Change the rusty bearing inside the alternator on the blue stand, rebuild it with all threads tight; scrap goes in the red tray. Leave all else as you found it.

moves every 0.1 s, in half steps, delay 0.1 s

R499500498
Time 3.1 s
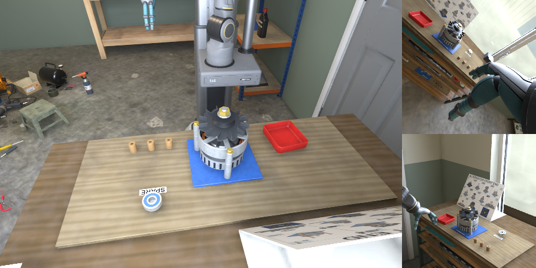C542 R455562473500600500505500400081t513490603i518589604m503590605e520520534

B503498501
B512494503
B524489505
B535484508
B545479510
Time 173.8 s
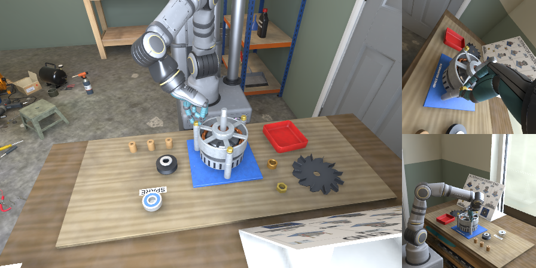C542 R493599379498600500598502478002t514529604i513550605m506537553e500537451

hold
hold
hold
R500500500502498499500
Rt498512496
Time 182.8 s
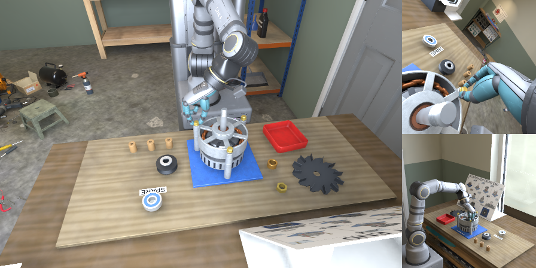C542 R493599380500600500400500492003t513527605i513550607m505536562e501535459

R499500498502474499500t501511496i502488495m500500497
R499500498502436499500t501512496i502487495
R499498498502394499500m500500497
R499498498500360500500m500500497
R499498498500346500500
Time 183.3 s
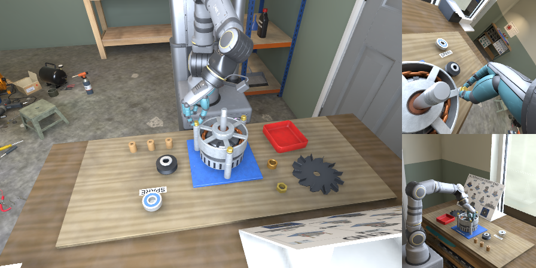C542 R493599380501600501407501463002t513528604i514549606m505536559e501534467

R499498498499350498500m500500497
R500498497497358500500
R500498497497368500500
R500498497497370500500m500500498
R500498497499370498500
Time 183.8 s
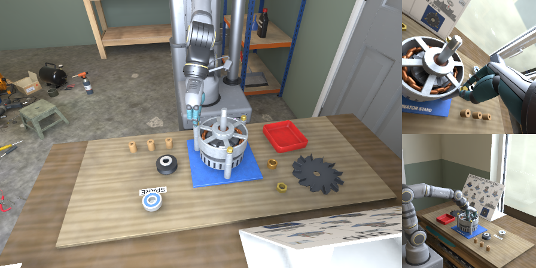C542 R493599380500600502482501402002t513529604i514549606m506536555e498535482

R500498497500362497500
R502498499499354498500
R502500499498346497500m500501499
R500500500498342497500
R500500500498338497500
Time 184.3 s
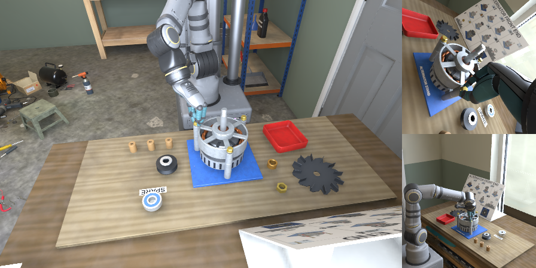C542 R494599380499600502570502429002t513529604i514549606m506537554e494534469

R500500500498342497500
R500500500500382497500
R500500500502430496500
R500500500503472498500
hold
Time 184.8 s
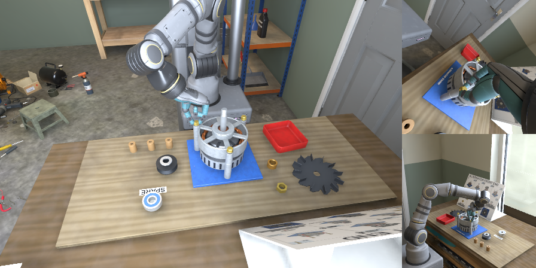C542 R494599379500600499599500513002t514528604i514549606m506538553e503540442

hold
hold
R498500501501508502500t500506498i500493497
R498500501501524502500t500501500i500499500
R499498498501564502500t500499500i500501500
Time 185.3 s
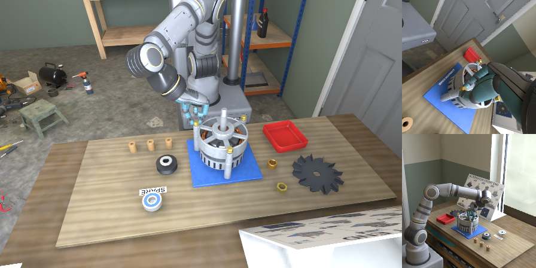C542 R494599379500600500599500516003t514528604i514549606m506538553e503541441

R499496498500606500500t500499500i500502500
R499492498500638500500t500498500i500502500
R498492501500650500500t501497500i500502500
R500494500500652500500t501494500i500507500m500499502
R499496498497652500500t500495500i500505500m500500504
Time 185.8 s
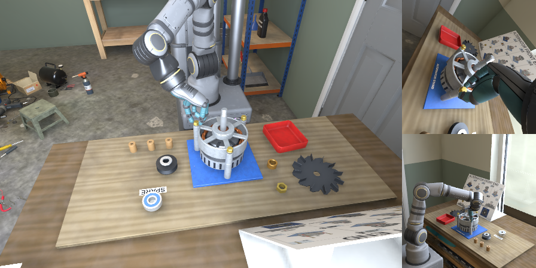C542 R494598380499600502587502450007t513525605i514552606m506538553e498535460

R500496497496646501500t499498500i499504499m500498506
R499494496494638502500m500499506
R499494496495632504500t499501500i499500500m500500505
R499496496495630504500m500500502
R499498498498632504500i500499500m500500502
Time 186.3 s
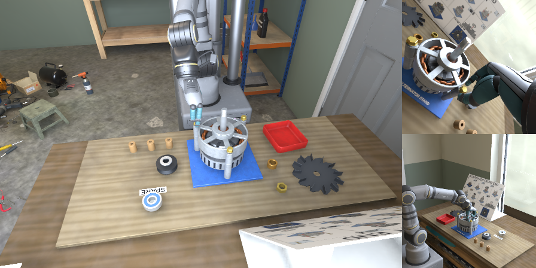C542 R493598380501600502505502400013t513521605i513557605m506536560e494535481

R499500498498640504500m500500501
R498502497498650504500
R498504497498656504500
R498504497496646505500
R497504500499604506500
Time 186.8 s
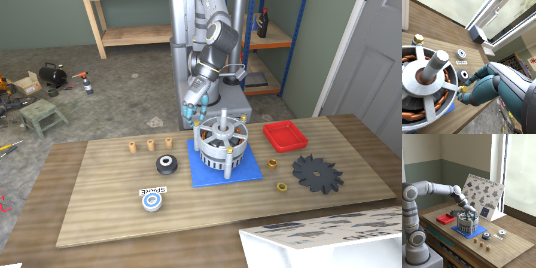C542 R494598380502600501420502440012t513522605i513557605m506536562e502534473

R497502500499558506500
hold
hold
hold
R499500498502502499500t500501500
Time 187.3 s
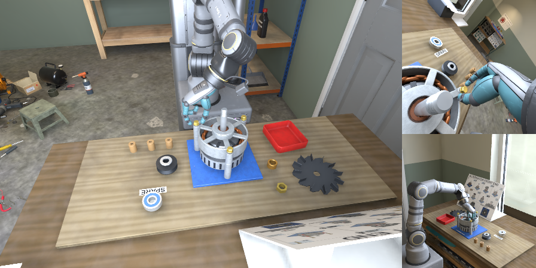C542 R493599380499600500402499482012t513522605i513557605m506536562e501534462

R499500498502510499500t500505500i500495500
R499500498502516499500t500505500
R499500498500516500500t500505500i500495500
Rt500505500i501495500
R500500500500500500500t500505500i501495500
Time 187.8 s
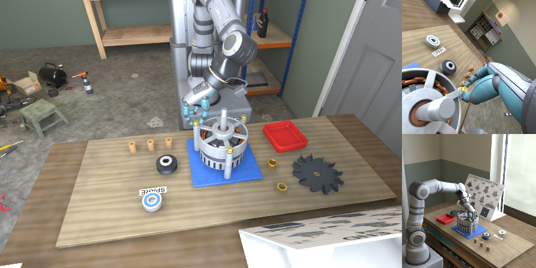C542 R493599380500600501401500489005t513526605i513552605m506536562e501535460

R497500500500492500500t500500499i501495500
R497500500500488500500t500504498i500496498
R497500500500478500500t501509497i501491497m500501498
R500500500502438499500t501514496i502489495m500500497
R499498498500394497500
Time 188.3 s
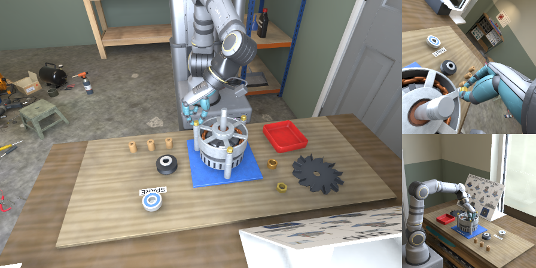C542 R493599380500600500401500484003t513527604i513549605m506536561e501535461

R499498498500360497500i502489496m500500497
R499498498499348498500
R500498497497352500500m500500497
R500498497497360500500
R500498497497366500500
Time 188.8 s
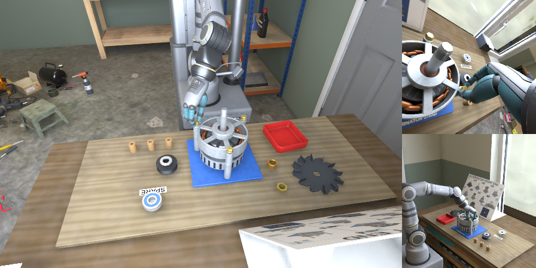C542 R493599380501600502448502415001t513529604i514550605m506537557e501534479

R500498497499370498500m500500497
R500498497499370498500
R500498497499364498500
R500498497498354497500
R500498497498346497500m500501499
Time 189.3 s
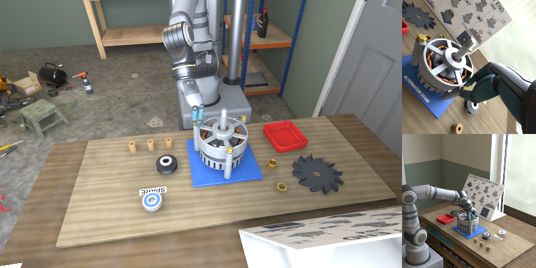C542 R494599380500600503536503407001t513529604i513550605m506537554e492534477

R500500497495342496500
R500500497496340498500
R500500497498344497500
R500500500502382496500e530546384
hold
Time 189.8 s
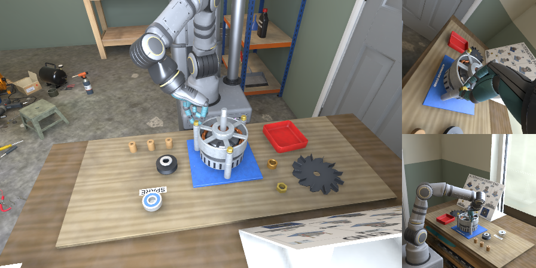C542 R494599379498600500599502487002t514529604i514549605m506537553e501538449

R500500500503472498500
hold
hold
hold
R500500500500508500500t500507498i501493498
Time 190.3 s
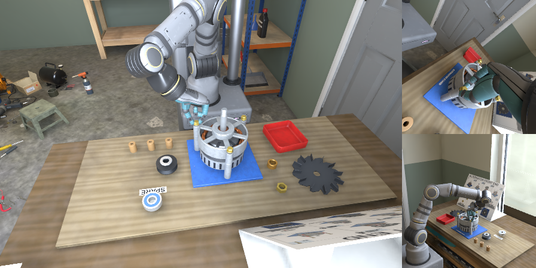C542 R494599379500600500599500517002t514529605i514549605m506537553e503542440

R500500500500524500500t500501500i500499500
R500498500500564500500t500499500i500501500
R499496498500606503500t500499500i500502500
R499492498501638502500t500498500i500502500
R500492500500652500500t501498500i500503500
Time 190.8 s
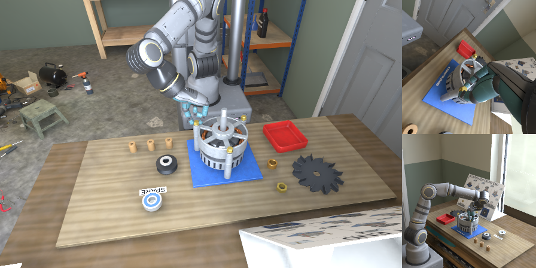C542 R494599379499600501599501489005t514526605i514551606m506537553e502538447

R500494500499654498500t500495500i499505500m500500502
R499496498497652500500m500499506
R498496497496644501500t499498500m500498506
R499494496495638504500m499500504
R499494496495634504500m499501503
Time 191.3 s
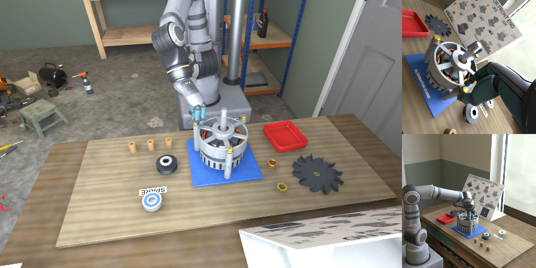C542 R493598380500600503541503409012t514522605i513556606m506536557e491535477

R499496496495632504500m500501503
R498498497498632504500m500500502
R497500500498640504500m500500502
R497502500498648504500
R496504498496654505500
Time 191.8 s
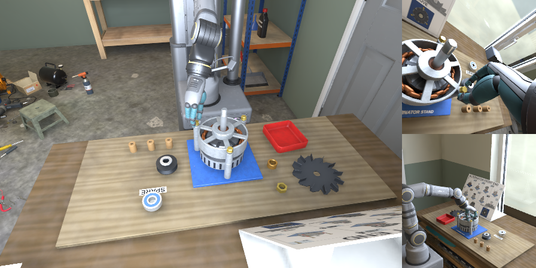C542 R494598380501600502451503413012t513522605i513557606m505537561e500534480

R498504497496646505500m500500501
R498504497499606506500
hold
hold
hold
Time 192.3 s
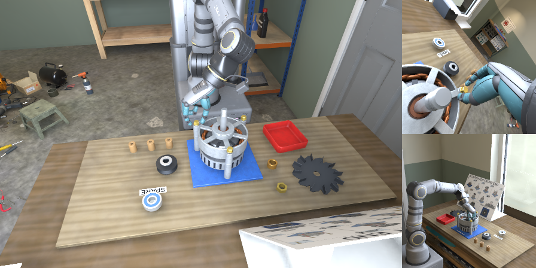C542 R493599380500600500402500480012t513522605i513557606m505536562e501534462

hold
R500500500500502500500t499502500i500498500
R498500501500512500500t499507500i500494500
R498498501499520498500
R499498498499518498500t500507500i501493500
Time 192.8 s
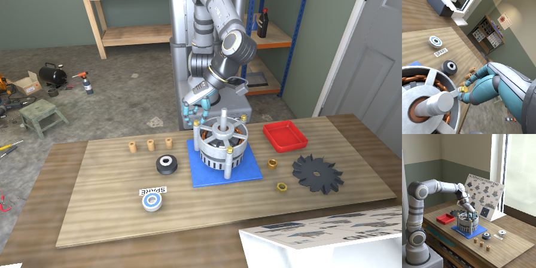C542 R493599380500600500401500484009t513524605i513555606m505537562e501535461

Ri501493500
R499500498500502500500t501501499
R499500498500494500500t501507498i501494498
R499502498500488500500t502512496i502490496m500500497
R499500498500476500500t502516495i502487494
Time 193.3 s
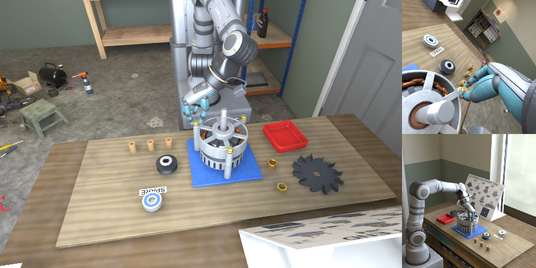C542 R493599380500600500400500491003t512527605i513549607m505537562e501535460

R499500498500438500500
R499498498502394499500m500500497
R499498498502360499500t502514495
R499498498500346500500m500500497
R499498498497350500500
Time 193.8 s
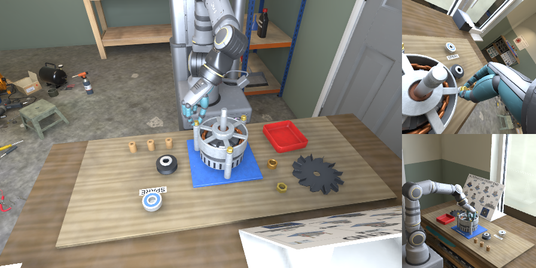C542 R493599380501600501416501445002t513529605i513549605m505537558e502534471

R500498497497358500500m500500497
R500500497497366500500
R500498497497370500500
R500498497497370500500m500500498
R500498497499364498500
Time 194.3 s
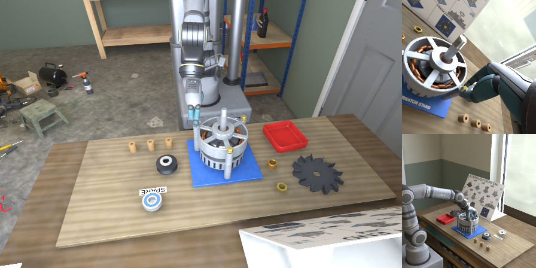C542 R493599380500600501500501400001t513530604i513550606m505537555e495535482

R500498497499354498500
R500500497499346498500
R502500499496340498500
R502500499496338498500
R502500499498344497500
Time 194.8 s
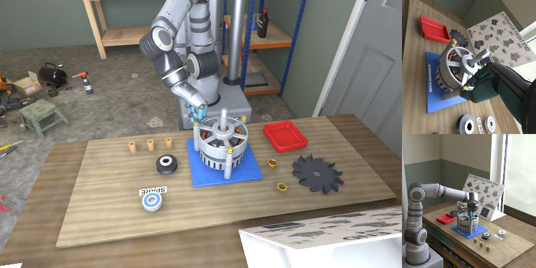C542 R493599380499600502584502446001t512529604i513550606m505537553e497534462

R500500500500384497500
R500500500502432496500
hold
hold
hold
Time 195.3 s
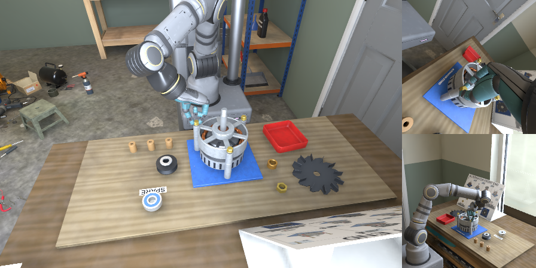C542 R494599379500600499599500516002t514529605i513549605m505537553e503541441

hold
R500500500500508500500t500508498i501493498
R500500500500524500500t500501500i500499500
R500498500501564502500t500499500i500501500
R500496500501606502500t500499500i500502500
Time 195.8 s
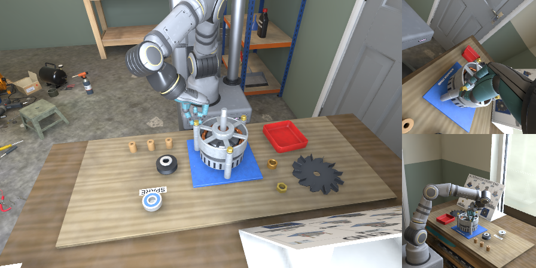C542 R494599379500600500600500510003t513528605i513550606m505537553e503541442

R500492500501636502500t501498500i500502500
R498492501500650500500t501498500i500503500
R497494500499654498500t501495499i500505499m500499502
R499496498497652500500t500496499m500499506
R499496496496646501500i499503500
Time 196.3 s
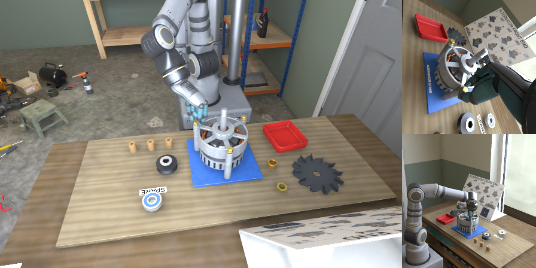C542 R493598380499600503566503425009t514523605i513554605m505536554e494534467

R499494496494638502500t499499500m500500505
R499494496494632502500m500500502
R499496496495630504500m500500502
R498498497498632504500m500500502
R498500497498640504500
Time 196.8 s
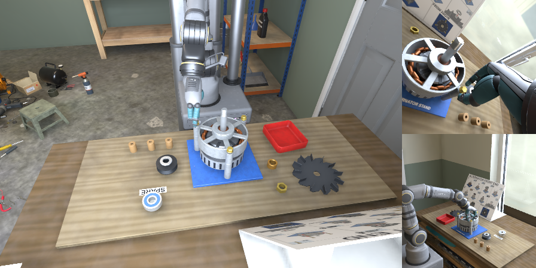C542 R494598380501600502478502402012t513521604i512557605m506536560e496535482

R498502497498650504500
R498504497498656504500m500501501
R498504497498646504500
R497504500498604504500
R497502500501558504500
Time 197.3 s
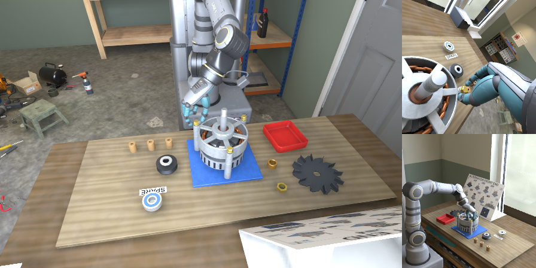C542 R493598380501600500406501466013t513521604i512557605m506536562e502534468

hold
hold
hold
R500500500500502500500t500501500i500499500
R500500500500510500500t500505500i501494500
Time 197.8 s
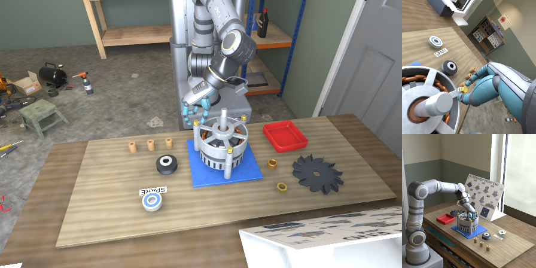C542 R493599380500600501402500482013t513521604i512557605m506536562e501535461

R500500500500520500500
R499500498500518500500t500505500i501494500
Rt500504500i501494500
R499500498500500500500t500504500i501494500
R499500498500494500500t500502499i500497499
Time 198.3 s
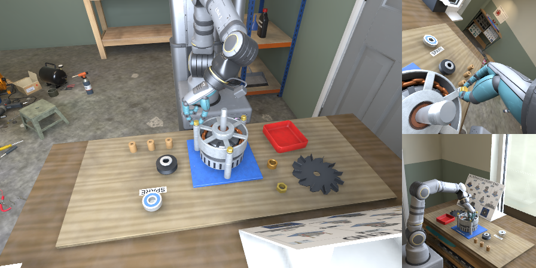C542 R493599380500600500400500491004t513527605i514550606m506536562e501535459

R500500500500488500500t501506498i501493497m500500499
R500500500500478500500t501511496i502489495m500500497
R499500498499440498500t501512496i502488495
R499498498500398497500m500500497
R499498498500364497500m500500497
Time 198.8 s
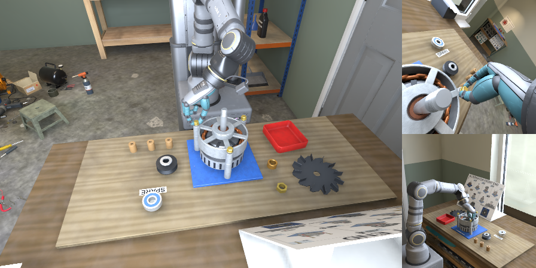C542 R493599380500600500404500472002t513528604i514549605m506537560e501534462

R499498498500350500500
R500498497498352501500i502488496m500500497
R500498497497360500500
R500498497497366500500
R500498497497368500500m500500498e436502500
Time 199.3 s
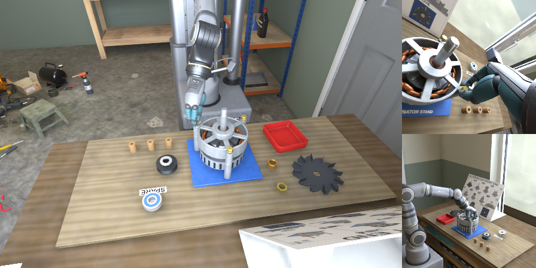C542 R493599380500600502471502404002t513529604i514549605m506537556e500535481

R500498497497368500500
R500498497499362498500
R500500497499356498500m500501498
R500500500499348498500
R500500500496344498500
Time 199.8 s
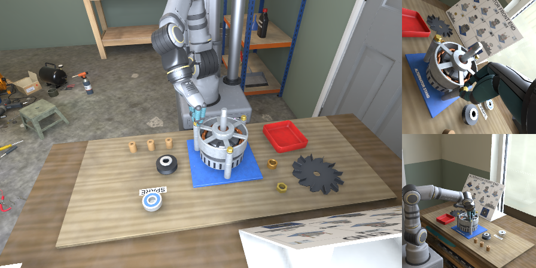C542 R494599380499600502560502420002t513529604i514549605m506537553e491534475

R500500500496342498500
R499500498498342497500
R499500498500342497500
R500500500503354498500
R500496500503396498500e496540429
